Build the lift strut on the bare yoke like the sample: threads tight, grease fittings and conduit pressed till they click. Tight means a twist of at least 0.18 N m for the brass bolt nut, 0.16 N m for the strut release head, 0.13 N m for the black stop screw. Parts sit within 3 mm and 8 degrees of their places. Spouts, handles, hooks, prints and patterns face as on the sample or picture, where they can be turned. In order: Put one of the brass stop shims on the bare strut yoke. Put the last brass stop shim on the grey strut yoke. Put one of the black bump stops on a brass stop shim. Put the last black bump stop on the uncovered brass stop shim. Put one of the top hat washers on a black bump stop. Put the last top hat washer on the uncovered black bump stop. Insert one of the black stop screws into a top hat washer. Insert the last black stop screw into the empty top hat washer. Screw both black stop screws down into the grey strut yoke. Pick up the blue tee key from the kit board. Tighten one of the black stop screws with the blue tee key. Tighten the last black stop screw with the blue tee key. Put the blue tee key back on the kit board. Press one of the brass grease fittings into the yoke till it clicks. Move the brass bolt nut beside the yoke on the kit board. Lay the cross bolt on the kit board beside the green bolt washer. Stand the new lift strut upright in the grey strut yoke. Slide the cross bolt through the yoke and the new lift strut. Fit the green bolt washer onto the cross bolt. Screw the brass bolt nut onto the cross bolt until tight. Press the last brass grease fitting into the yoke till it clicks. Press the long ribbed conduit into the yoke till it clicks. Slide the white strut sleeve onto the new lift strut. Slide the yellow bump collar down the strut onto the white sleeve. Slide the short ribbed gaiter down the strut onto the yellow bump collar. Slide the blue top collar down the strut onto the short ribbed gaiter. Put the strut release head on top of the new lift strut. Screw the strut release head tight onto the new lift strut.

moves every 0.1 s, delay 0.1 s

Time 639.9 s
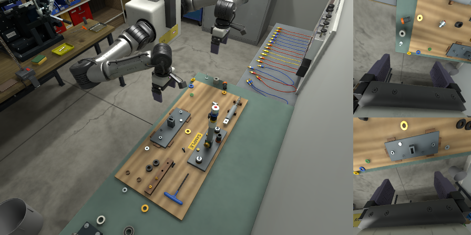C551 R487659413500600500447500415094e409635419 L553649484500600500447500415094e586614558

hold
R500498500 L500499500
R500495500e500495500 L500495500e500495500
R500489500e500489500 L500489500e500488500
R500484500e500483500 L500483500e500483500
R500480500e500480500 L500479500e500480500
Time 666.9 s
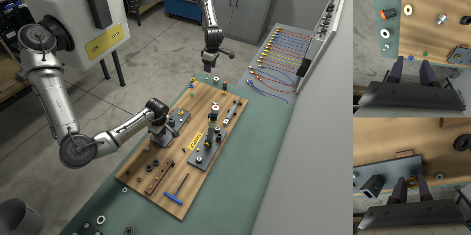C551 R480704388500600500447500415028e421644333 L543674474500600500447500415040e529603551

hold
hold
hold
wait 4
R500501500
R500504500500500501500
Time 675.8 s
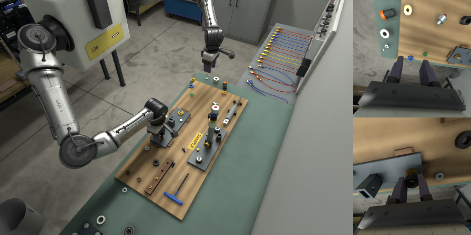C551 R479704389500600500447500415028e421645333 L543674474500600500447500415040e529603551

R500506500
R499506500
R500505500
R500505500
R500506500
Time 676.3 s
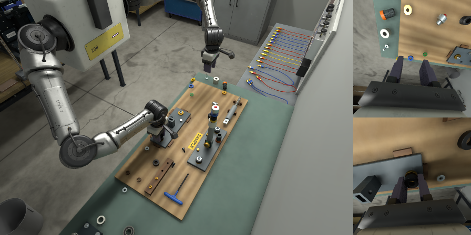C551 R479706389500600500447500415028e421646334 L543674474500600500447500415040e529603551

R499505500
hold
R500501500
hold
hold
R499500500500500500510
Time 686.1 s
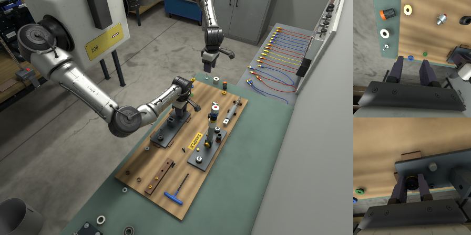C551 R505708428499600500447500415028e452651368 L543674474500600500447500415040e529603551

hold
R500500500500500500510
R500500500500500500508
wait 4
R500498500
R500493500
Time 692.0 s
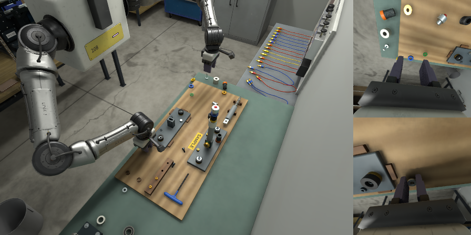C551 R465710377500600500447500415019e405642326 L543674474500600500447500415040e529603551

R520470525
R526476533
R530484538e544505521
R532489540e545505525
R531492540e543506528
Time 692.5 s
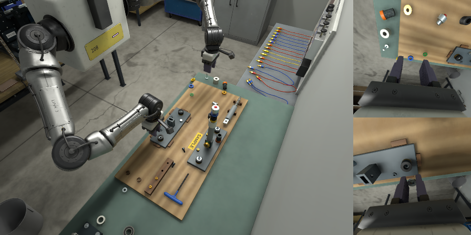C551 R476696391500600500447500415019e421642331 L543674474500600500447500415040e529603551

R531492539e540505530
R531492539e538503532
R531493540e537502535
R531497540e534502537
R530502539e531502538
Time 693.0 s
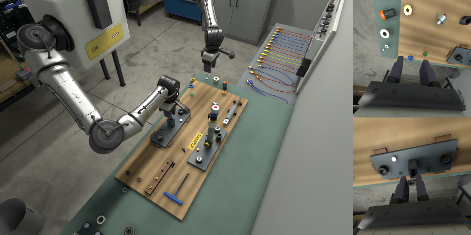C551 R493692413499600500447500415019e443644349 L543674474500600500447500415040e529603551

R526514533
R520524525
R510523513
R503517504
R500509499
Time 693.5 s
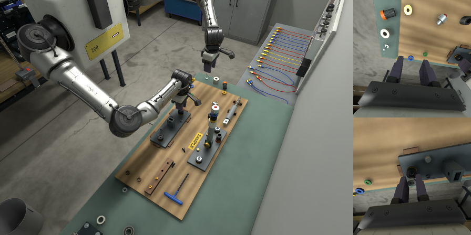C551 R506699428499600500447500415019e454647366 L543674474500600500447500415040e529603551

R499503499
hold
hold
R500500500
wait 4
R500501500
R500504500
R500506500
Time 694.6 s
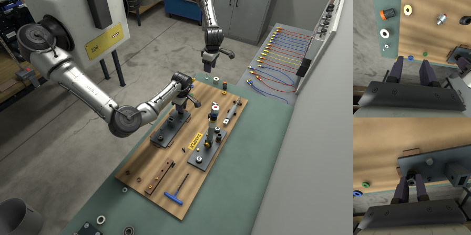C551 R505702428500600500447500415019e453648366 L543674474500600500447500415040e529603551

R500506500
R500505500
R500505500
R500504500
hold
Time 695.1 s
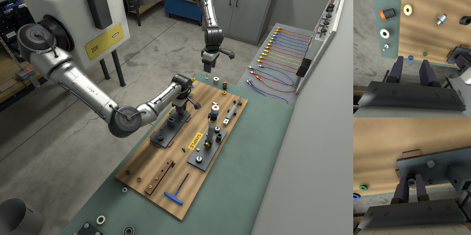C551 R505705428500600500447500415019e452650367 L543674474500600500447500415040e529603551

hold
R500500500500500500510
R500500500500500500508
hold
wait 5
R500499500500500500504
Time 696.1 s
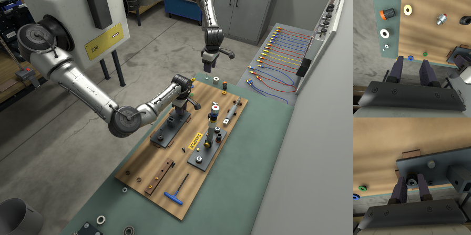C551 R505705428500600500447500415027e452650367 L543674474500600500447500415040e529603551

R500492500500498500500
R498484497500495500500
R492475486500490500500
R485473474500485500500e493482467
R478480463500483500500e485482460
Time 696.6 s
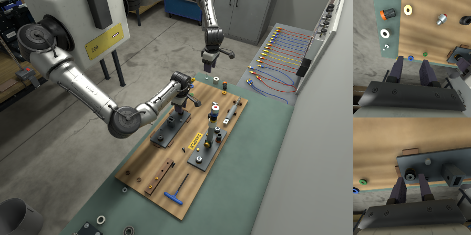C551 R504699426500600500455500411031e452647363 L543674474500600500447500415040e529603551

R474490457500482501500e476485458
R472497455500481501500
R473500456500482500500
R472502455500482500500
R472502455500482500500
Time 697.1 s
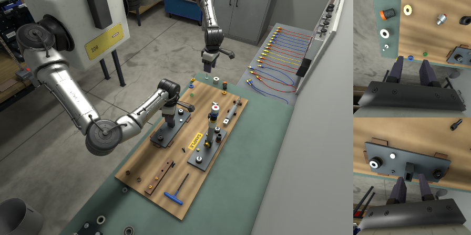C551 R491693404500600500487500401031e439639341 L543674474500600500447500415040e529603551

R473501455500482500500
R473501455500482500500e462481470
R473502455500482500500e462480473
R473502455500482501500
R473501456500482501500
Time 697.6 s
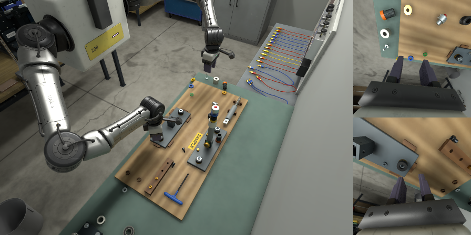C551 R476694379500600500521500402031e418630324 L543674474500600500447500415040e529603551

R473502456500482500500
R473502455500482500500
R473501455500482500500
R473501455500481500500e460480491
R472503455500481500500e463481494
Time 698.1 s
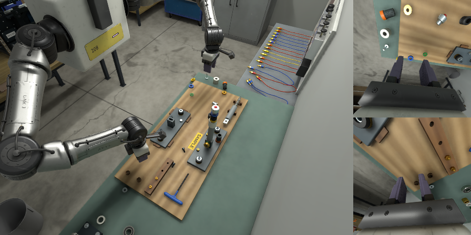C551 R461694355500600501553501415031e395621315 L543674474500600500447500415040e529603551

R473506456500482500500e465486497
R474511458500482500500e470490499
R478521465500482500500
R484528473500484500500
R491526485499489500500
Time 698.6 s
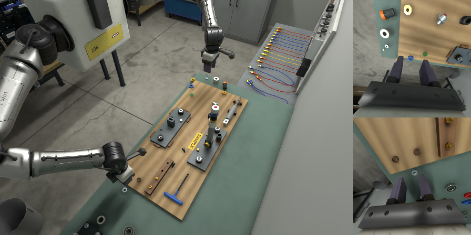C551 R447700332500600501578501438031e378614313 L543674474500600500447500415040e529603551

R497518495499494499500
R500508500500497499500
hold
hold
hold
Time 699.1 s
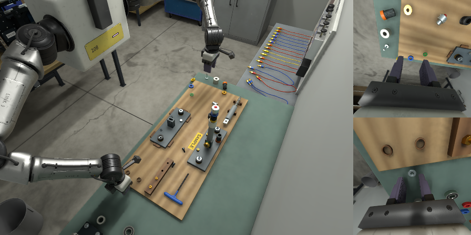C551 R444708328500600500585500447031e378616314 L543674474500600500447500415040e529603551

hold
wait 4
R501505500
R501510499
R500513500
R500514500
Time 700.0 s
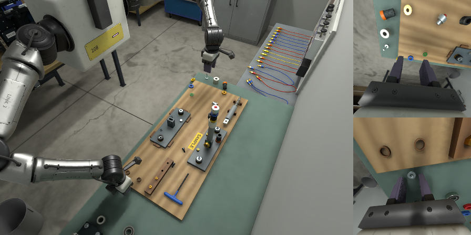C551 R445711328500600500585500447031e379617314 L543674474500600500447500415040e529603551

R500512500
R500508500
R500504500
R500502500
hold
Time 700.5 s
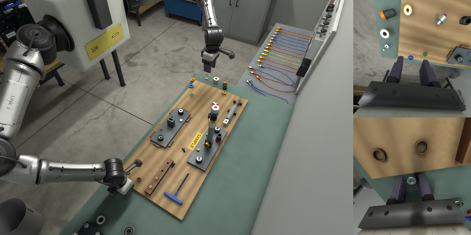C551 R445715328500600500585500447031e380620315 L543674474500600500447500415040e529603551

hold
R500500500500500501478
hold
R500500500500500500500
hold
hold
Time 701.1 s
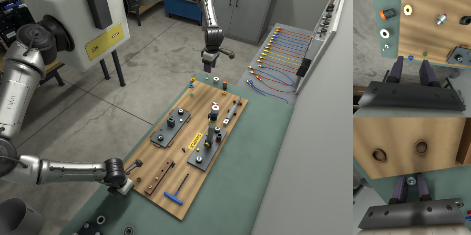C551 R445716328500600500585500447021e381620315 L543674474500600500447500415040e529603551

hold
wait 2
R500497500
R501493501500502500500
R504484505500508500500
R507478513500514500500
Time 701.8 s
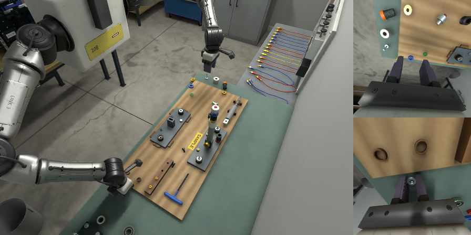C551 R445714328500600500584500446019e380620315 L543674474500600500447500415040e529603551

R515479526500521500500e510498499
R522485539500527500500e521504500
R526489546500531501500
R527490548500533501500
R527491548500534500500
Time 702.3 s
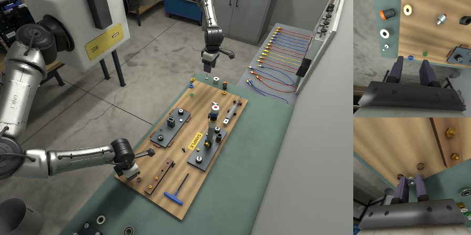C551 R454705344500600500555500416019e387621315 L543674474500600500447500415040e529603551

R527492548500534500500
R527492548500534500500
R527492547500534500500
R527491548500534500500e540520519
R526493547500533500500e539519521
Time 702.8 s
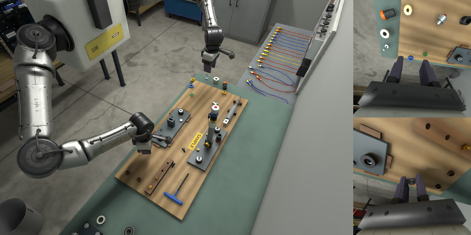C551 R468700370500600500495500400019e406632321 L543674474500600500447500415040e529603551

R523499540500528499500e533519522
R518505532500523499500
R510509519500516500500
R503510507500508500500
R500506500500503500500
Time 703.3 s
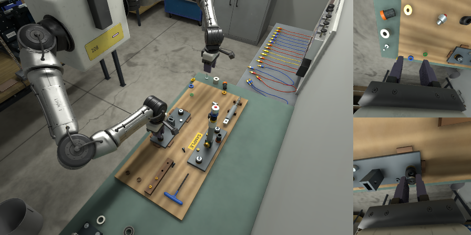C551 R479700389500600500449500414019e422642332 L543674474500600500447500415040e529603551

hold
hold
hold
hold
hold
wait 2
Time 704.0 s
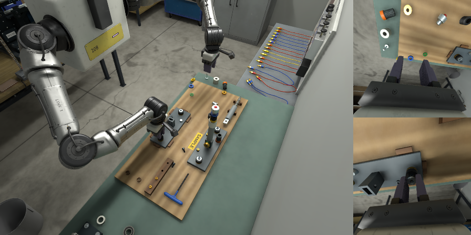C551 R479702389500600500447500415019e422643332 L543674474500600500447500415040e529603551

hold
R500501500
R501503500
R501505500
R500506500
R500506500
R500506500
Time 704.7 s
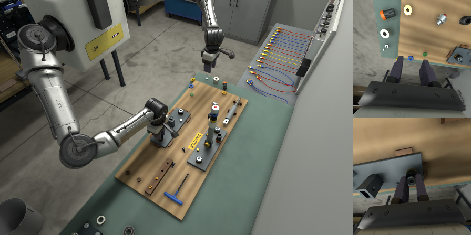C551 R479704389500600500447500415019e422644333 L543674474500600500447500415040e529603551

R500504500
hold
R500500500
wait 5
R500500500500500500510
R500500500500500500508
hold
hold
hold
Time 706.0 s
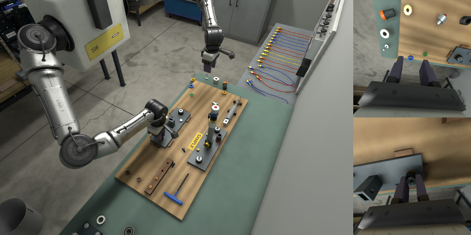C551 R479705389500600500447500415021e422644333 L543674474500600500447500415040e529603551

hold
R500499500500501500500
R501494499500503500500
R505490498500507500500
R518488493500514500500
R532490488500522500500
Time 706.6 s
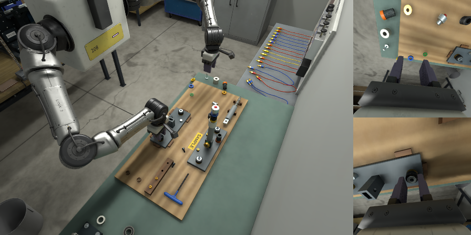C551 R480703389500600500443500418027e422644333 L543674474500600500447500415040e529603551

R544495483500528500500
R547502482500531500496
R541508485499528500500
R531512489499522500500e517503514
R517513493500514500500
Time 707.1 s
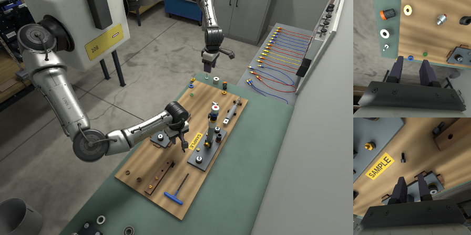C551 R501702381500600500411500455027e432645340 L543674474500600500447500415040e529603551

R506510497500508499500
R500506500
hold
hold
hold
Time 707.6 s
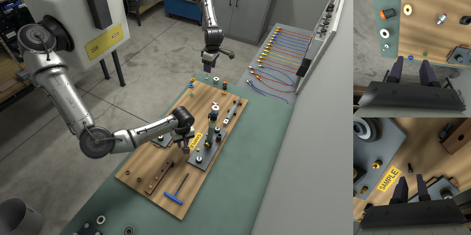C551 R506706379500600500405500468023e434647342 L543674474500600500447500415040e529603551

hold
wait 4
R500504499
R500509499
R500513500500499500500
R500515501
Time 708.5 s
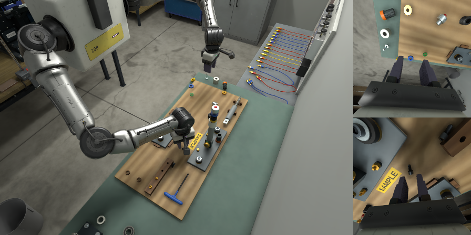C551 R506708379500600500405500468023e434647343 L543674474500600500447500415040e529603551

R500512500
R500507500
R500504500
hold
R500501500
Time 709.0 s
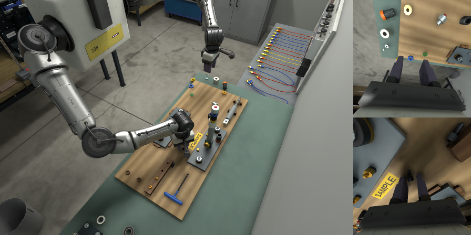C551 R506713379500600500405500467023e434649345 L543674474500600500447500415040e529603551

R501500500500500500477
hold
hold
hold
hold
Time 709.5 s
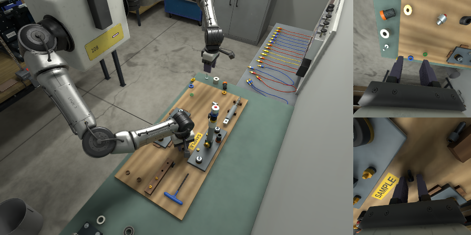C551 R506714379500600500405500467020e434650345 L543674474500600500447500415040e529603551

hold
hold
hold
R500497500500498500500
R500493500500494498500
R501489500499486495500
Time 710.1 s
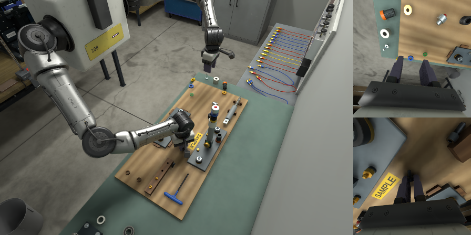C551 R506713379500600500406500466011e434649345 L543674474500600500447500415040e529603551

R501486501498478493500
R501484504497470491500e496487487
R501484508496464489500e497485486
R502485511494462488500
R501487513492462489500
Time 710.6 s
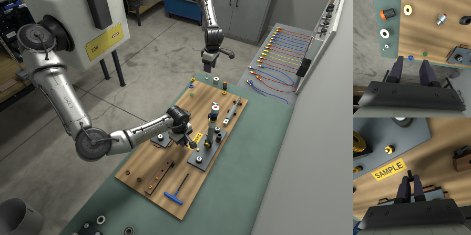C551 R507705381515599499431510428011e432644339 L543674474500600500447500415040e529603551

R501489514490462489500
R502491515488463489500
R501492517487463489500e505488496
R501493518485464489500e507487496
R501494517484465488500e508488498
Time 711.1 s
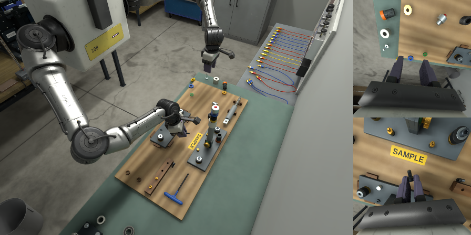C551 R507700389537593498497499400011e432638335 L543674474500600500447500415040e529603551

R501494517482466489500
R501494517480467489500
R501496518479467489500
R500496517477468489500
R500496517476470489500e517489507
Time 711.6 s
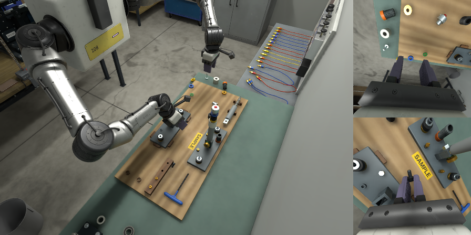C551 R508697398558582498553460425011e437633335 L543674474500600500447500415040e529603551

R501495518475471489500
R501495518473472490500
R500496517472474490500
R500495518471474489500e524487517
R500495517469476489500e526486520
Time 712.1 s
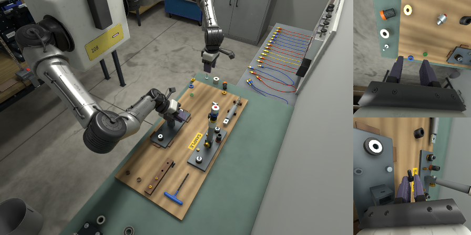C551 R508694408574567497566426490011e448627341 L543674474500600500447500415040e529603551

R501495517468477489500e518498519
R500496518468479490500e507512514
R499496518467480490500e501519512
R500496518466482489500e501519513
R500497518464483489500e502518515
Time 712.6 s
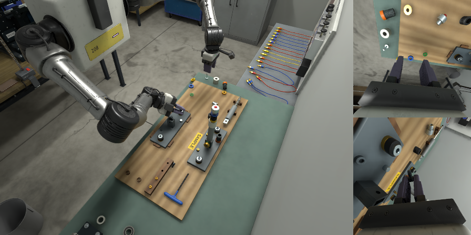C551 R508692417588548497540431560011e455628350 L543674474500600500447500415040e529603551

R499498518463485489500e500521516
R499500517464487490500e498521515
R499504514467489491500e494523512
R500507511472492492500e495520511
R500507506481495495500e497513508
